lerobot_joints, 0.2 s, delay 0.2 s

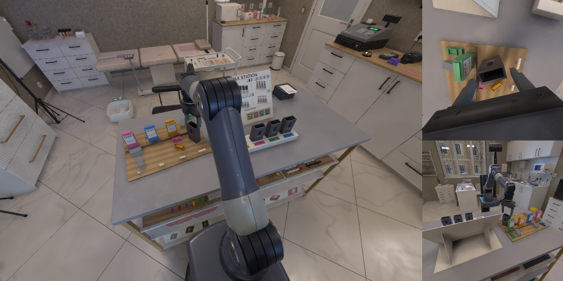R joints -2 51 53 0 76 63, 646 18 1025, 0 0 -100, -88 -48 0, 79. Torso joints 551. Base. Head -18 48. Camera 17 129 1575, 64 -21 -74, -32 -95 0
{"j1.pos": -1.7, "j2.pos": 51.1, "j3.pos": 52.6, "j4.pos": 0.0, "j5.pos": 76.2, "j6.pos": 63.0, "grip.pos": 71, "t1.pos": 550.9, "forward.pos": 0.0, "left.pos": 0.0, "turn_left.pos": 0.0, "pan.pos": -18.5, "tilt.pos": 47.6}

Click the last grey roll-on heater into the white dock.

{"j1.pos": -1.6, "j2.pos": 51.9, "j3.pos": 52.9, "j4.pos": 0.0, "j5.pos": 75.1, "j6.pos": 62.5, "grip.pos": 71, "t1.pos": 550.9, "forward.pos": 0.0, "left.pos": 0.0, "turn_left.pos": 0.0, "pan.pos": -18.4, "tilt.pos": 47.6}
